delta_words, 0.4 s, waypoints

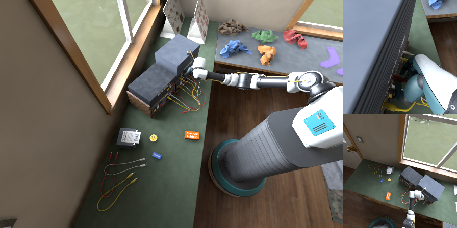R 141 910 841, -58 82 0, 57 40 71, 12, tips 17 28 107, 17 66 108, 7 43 73, -10 40 64, -22 40 58. Base. Camera 1054, 3 88 48, 100 -3 0

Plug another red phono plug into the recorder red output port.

R right 11 up 16 near 3 tipaway 0 close 1t500500500i500500500m500500500r500500502l501500502 B500500500
